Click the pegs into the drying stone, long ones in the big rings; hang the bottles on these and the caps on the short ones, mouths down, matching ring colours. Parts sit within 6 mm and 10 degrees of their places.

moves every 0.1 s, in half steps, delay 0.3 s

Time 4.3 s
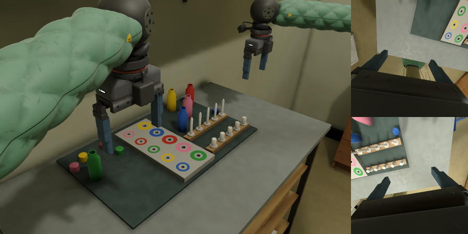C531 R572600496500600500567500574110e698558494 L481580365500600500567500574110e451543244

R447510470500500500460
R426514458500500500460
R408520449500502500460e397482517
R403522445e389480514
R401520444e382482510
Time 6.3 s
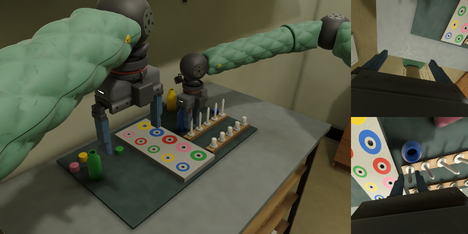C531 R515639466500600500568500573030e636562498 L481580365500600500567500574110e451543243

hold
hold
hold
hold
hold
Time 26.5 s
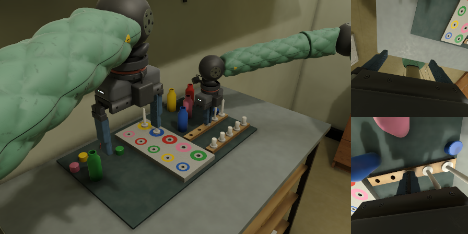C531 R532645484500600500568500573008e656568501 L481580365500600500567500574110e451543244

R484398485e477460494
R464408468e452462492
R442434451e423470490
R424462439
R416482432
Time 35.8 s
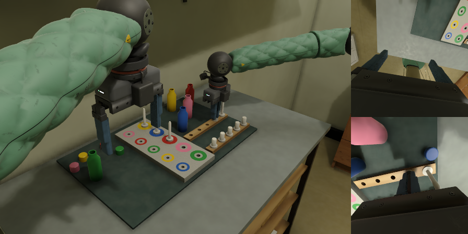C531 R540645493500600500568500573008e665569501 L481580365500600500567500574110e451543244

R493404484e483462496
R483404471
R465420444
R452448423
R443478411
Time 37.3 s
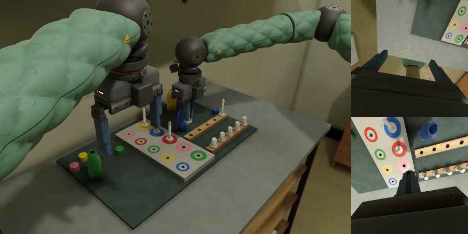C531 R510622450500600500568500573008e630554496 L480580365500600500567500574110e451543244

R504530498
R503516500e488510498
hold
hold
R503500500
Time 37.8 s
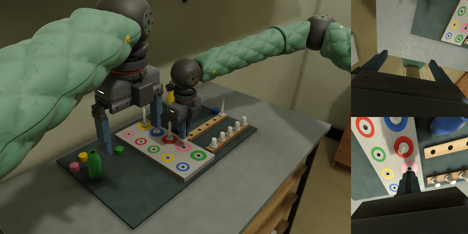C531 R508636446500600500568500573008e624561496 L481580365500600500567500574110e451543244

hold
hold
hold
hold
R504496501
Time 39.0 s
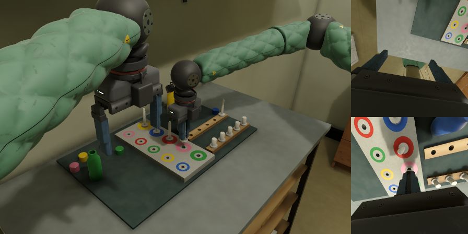C531 R508636447500600500568500573008e623561496 L480580365500600500567500574110e451543244

R503516500
R503516500
R503516500
R503518500
R503526500
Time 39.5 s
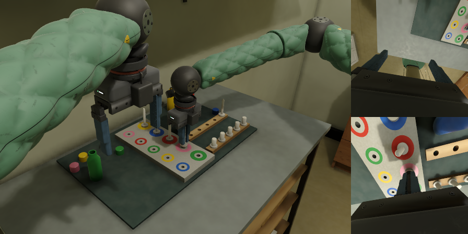C531 R508641446500600500568500573008e623563496 L480580365500600500567500574110e451543244

R504530501
R504530501
hold
R504510501
R504500501
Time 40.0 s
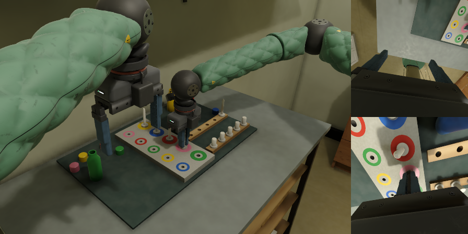C531 R508644446500600500568500573008e622565496 L481580365500600500567500574110e451543244

R504496501
hold
hold
hold
R503496500500500500522
hold
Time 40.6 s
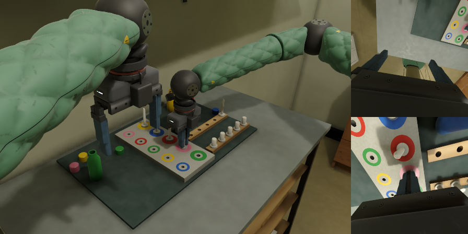C531 R508644446500600500568500573008e623566496 L480580365500600500567500574110e451543244

hold
hold
hold
R503498500
R503496500
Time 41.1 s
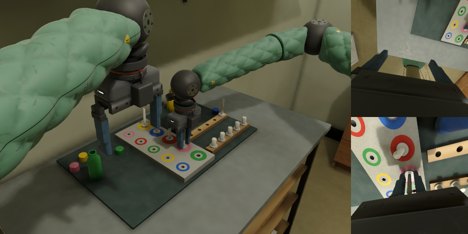C531 R508644447500600500568500573030e623566496 L480580365500600500567500574110e451543244

R503484500
R503468500e491488495
R503442500e498472496
R504418501
R506396502
R509394508
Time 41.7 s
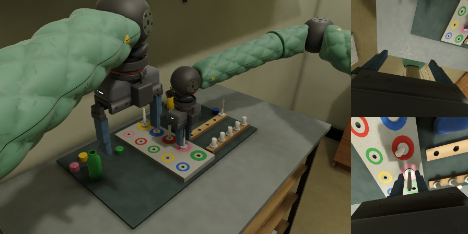C531 R508640446500600500568500573030e623564496 L480580365500600500567500574110e451543244

R525410533e532468502
R545436562e552482508
R559466583e570500515
R567486592e574514516
R567498592e576518514
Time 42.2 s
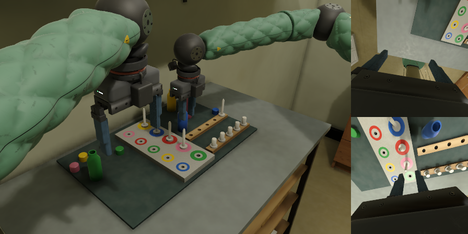C531 R511617451500600500568500573030e628553495 L480580365500600500567500574110e451543244

R567498592e571518511
R569498593e572520509
R567498589e569518507
R567498592e566518504
R569500593e563518502
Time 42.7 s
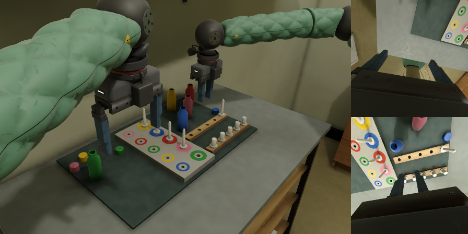C531 R528614474500600500568500573030e650554499 L481580365500600500567500574110e451543244

R565514588501498498500e556522501
R556530578e543524501
R537550550
R518566525
R506574505
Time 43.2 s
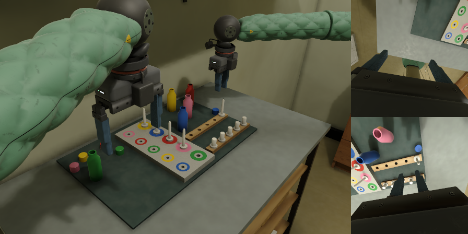C531 R545616497500600500568500574030e670558499 L481580365500600500567500574110e451543244

R501574498
R501574496
R500570497e483526505
R501554498e482518503
R501532498e488512503
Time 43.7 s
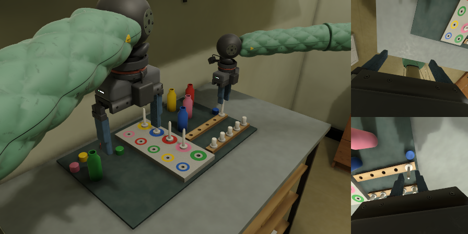C531 R548634502501600500568500574030e675566500 L481580365500600500567500574110e451543244

R501518496e483510502
R500506497
hold
hold
hold
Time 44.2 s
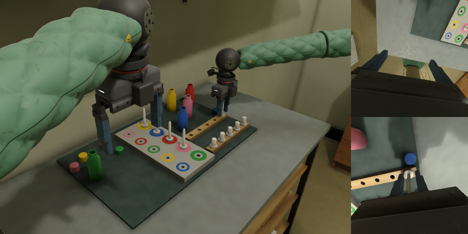C531 R548645502500600500568500574030e674570500 L481580365500600500567500574110e451543244

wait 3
R500496497
hold
hold
R500498497
hold
R501496498500500500470
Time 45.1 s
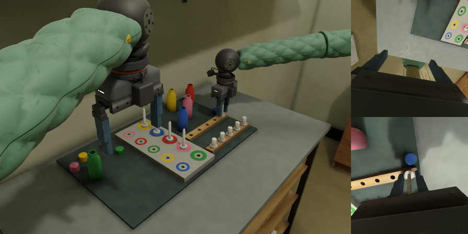C531 R548645502500600500568500574030e673570500 L481580365500600500567500574110e451543244

R501496498
hold
hold
R501496498
R501486498
R501472496
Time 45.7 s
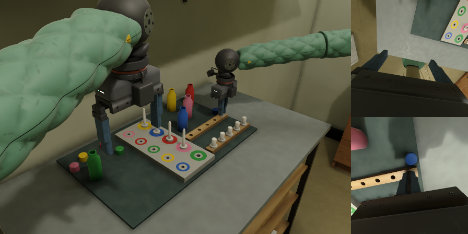C531 R548645502500600500568500574008e673570500 L481580365500600500567500574110e451543244

R493456479
R486448460
R473462432
R464484410e446488503
R460496399e436490503
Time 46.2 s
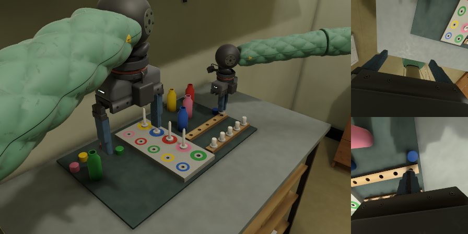C531 R547639500500600500568500574008e673568500 L481580365500600500567500574110e451543244

R459496395e432492502
R460498396e430496501
R462498398e424498498
R462496398499500502500e421498496
R460496399e418498493
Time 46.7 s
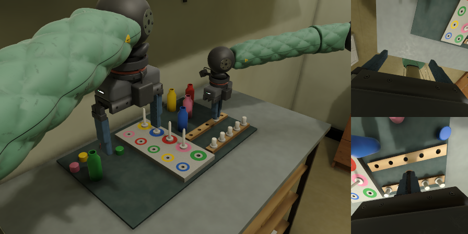C531 R537636477500600500568499574008e662565501 L481580365500600500567500574110e451543244

R462498398e415498491
R462498400e410500487
R466498408e420500487
R472498423e429500487
R482496449
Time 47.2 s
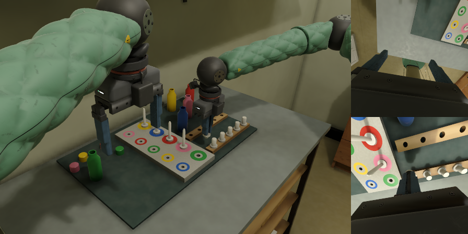C531 R527636451500600500568500573008e644563500 L480580365500600500567500574110e451543244

R489496468
R497498485
R501498493
hold
hold
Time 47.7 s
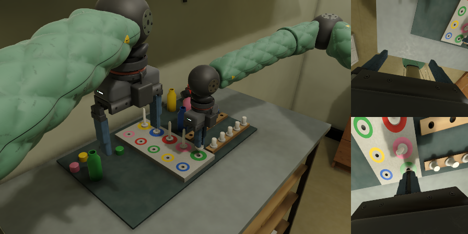C531 R520636436500600500568500574008e630561497 L480580365500600500567500574110e451543244

hold
hold
hold
R503498503
hold
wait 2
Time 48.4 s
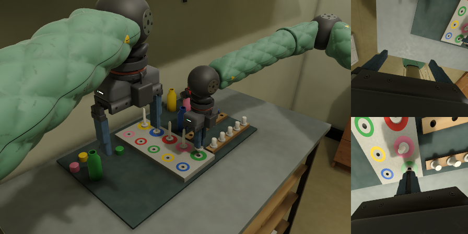C531 R520636435500600500568500574008e629561497 L480580365500600500567500574110e451543244

R503504500
R503514500
R503518500
R503516500
R503516500
R503516500
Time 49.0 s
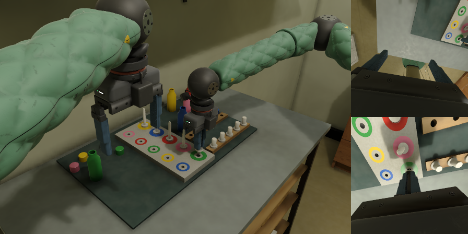C531 R520638436500600500568500574008e629562497 L480580365500600500567500574110e451543244

R503516500
R503518500
R503526500
R504530501
R504528501
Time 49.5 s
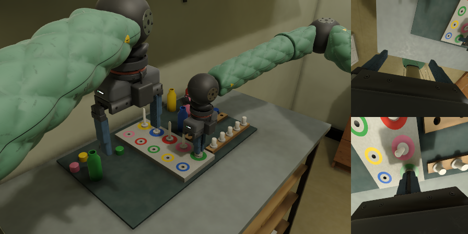C531 R520642436500600500568501574008e628565497 L480580365500600500567500574110e451543244

R504520501
R504510501
R504498501
R504496501
hold
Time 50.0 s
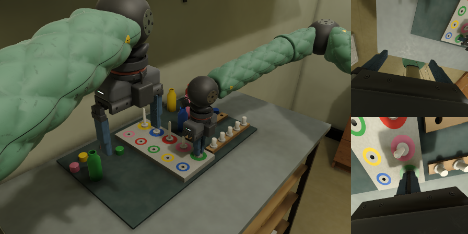C531 R520644436500600500568500574008e628566497 L481580365500600500567500574110e451543244

hold
hold
R504496501500500500522
hold
hold
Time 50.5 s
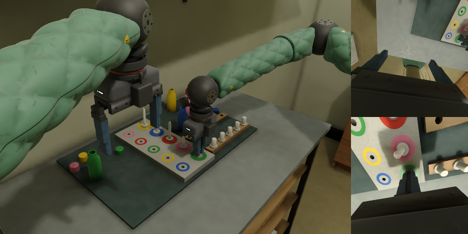C531 R520644436500600500568500574008e628566497 L480580365500600500567500574110e451543244

hold
R501496498
R501486498e494490498
R503470500e497484497
R503442500
R504418501
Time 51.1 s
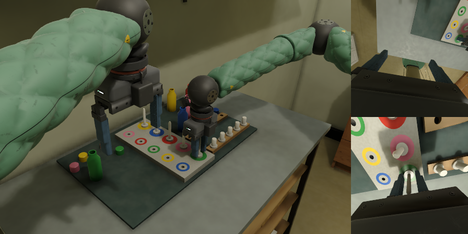C531 R520644436500600500568500574030e628566497 L480580365500600500567500574110e451543244

R511402509
R524404522500500500503e527462498
R546430545e556476507
R562468563e577500513
R564516561e573524515
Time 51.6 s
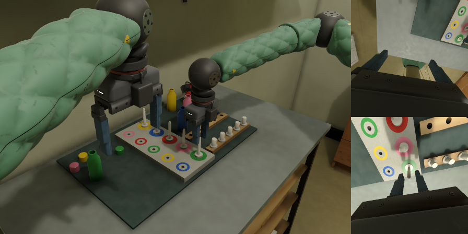C531 R521628436500600500568500574030e631558497 L480580365500600500567500574110e451543244

R546550545
R524570524
R508576509
R501576498
R503570497e483532502
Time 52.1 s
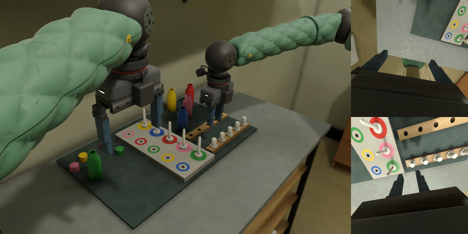C531 R533624449500600499568501574033e648558499 L481580365500600500567500574110e451543244

R504552498
R503532500
R503516500
R501506498
R501500498
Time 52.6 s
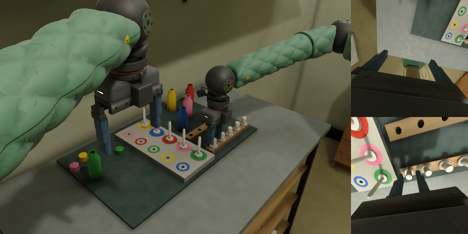C531 R534643450500600500568500574033e648566500 L480580365500600500567500574110e451543244

hold
hold
R503498500
R503498500500500500467
hold
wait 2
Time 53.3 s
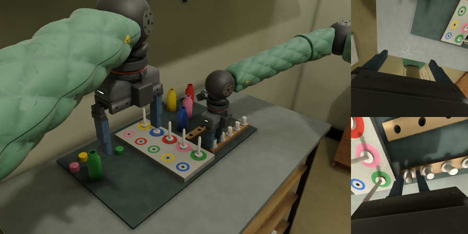C531 R534645450500600500568500574033e648567501 L480580365500600500567500574110e451543244

R501496498
R503484500
R503466500
R503438500
R497412500e494464495
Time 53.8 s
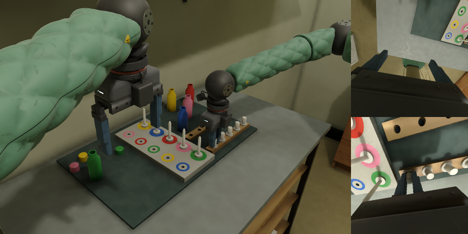C531 R534645450500600500568500574015e648567501 L480580365500600500567500574110e451543244

R481398505e481456492
R458402507e462456490
R428428514
R403456519
R391484521
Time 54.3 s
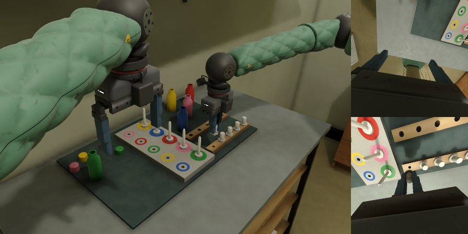C531 R533629450500600500568500574015e648560500 L481580365500600500567500574110e451543244

R388494521502500501500
R390498522e398504474
R389498524e394504469
R389496524e395506465
R389498524
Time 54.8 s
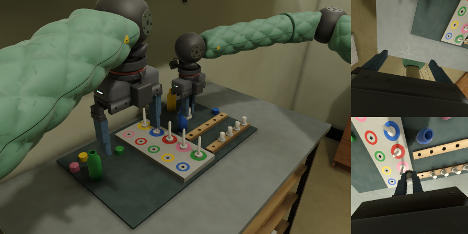C531 R508619455501600499568500574014e628556496 L480580365500600500567500574110e451543244

R386500524
R392504523
R398520521
R414542518
R447562512
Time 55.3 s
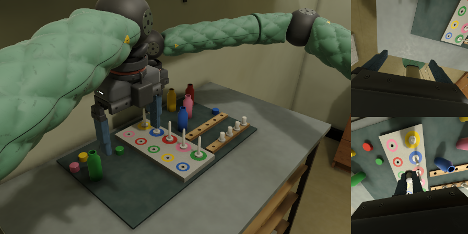C531 R479619461501600499568500574014e603556487 L480580365500600500567500574110e451543244

R477568507
R496558505
R503536503e483524492
R504518501
R503508500
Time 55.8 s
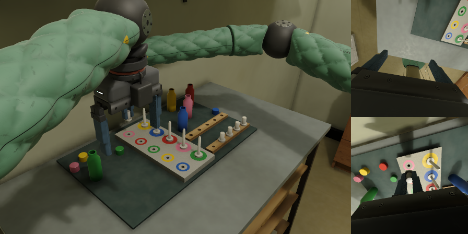C531 R460630465501600500568500573014e587564480 L480580365500600500567500574110e451543244

hold
hold
hold
hold
R504504498
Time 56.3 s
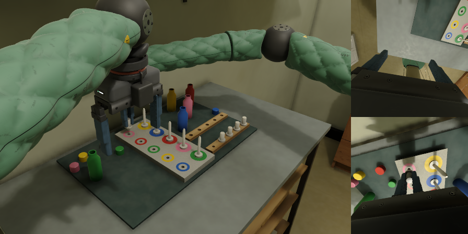C531 R460636465500600500568500574014e586566480 L480580365500600500567500574110e451543244

R503512497
R503516497
R503516500
R503516500
R503514500
